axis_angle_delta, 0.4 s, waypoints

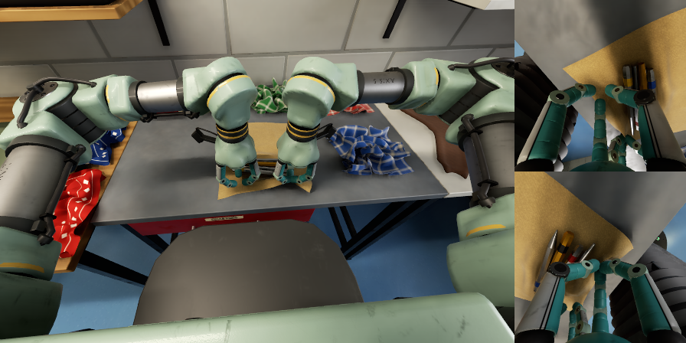R 386 -117 811, 0 0 -100, -100 7 0, 0, tips 0 -9 143, 4 4 141, -6 4 142. L 393 16 812, 0 0 -100, 100 7 0, 17, tips 0 17 146, 14 -8 146, -14 -8 146. Base. Head -5 51. Camera 101 -7 1208, 62 -5 -78, -8 -100 0

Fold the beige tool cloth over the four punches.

right position: -0.1 0.0 -0.2; rotation: -1.00 -0.05 0.03 0.5; gripper: 1.5; thumb: 0.0 1.9 -1.2; index: -1.9 -1.3 -1.7; middle: 2.3 -1.3 -1.9
left position: -0.5 0.0 -0.2; rotation: 0.02 0.03 1.00 1.7; gripper: 3.3; thumb: 0.0 0.8 0.0; index: 0.8 -0.4 0.0; middle: -0.8 -0.4 0.0
base: 0.1 0.0 0.0
